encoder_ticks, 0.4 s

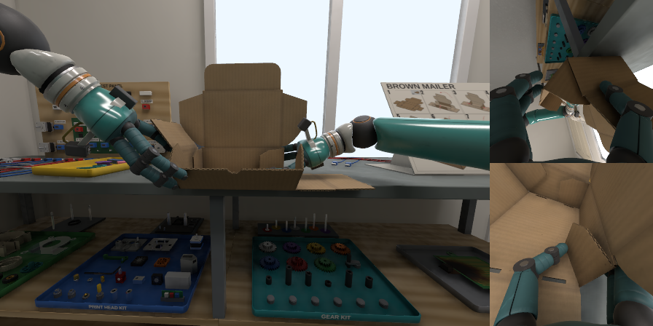R joints 83 49 -38 74 121 -60 2, 635 -34 818, 7 92 -38, 94 7 34, 25, tips 0 -14 144, 12 32 148, -12 24 147. L joints 135 96 -112 133 -101 21 84, 503 140 852, 45 -61 -65, 89 31 32, 87, tips 0 53 145, 12 -51 147, -12 -52 146. Torso joints 315. Base. Head 2 8. Camera 178 4 897, 99 3 -14, 3 -100 0
2988,2604,1620,2885,3429,1368,2070,25,0,-14,144,12,32,148,-12,24,147,3584,3139,777,3557,897,2288,2999,87,0,53,145,12,-51,147,-12,-52,146,315,0,0,2048,2071,2139

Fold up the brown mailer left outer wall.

2985,2600,1614,2876,3423,1362,2058,10,0,-17,145,12,23,146,-12,18,146,3587,3117,787,3554,872,2309,3044,85,0,52,146,12,-51,147,-12,-50,146,315,0,0,2048,2070,2139
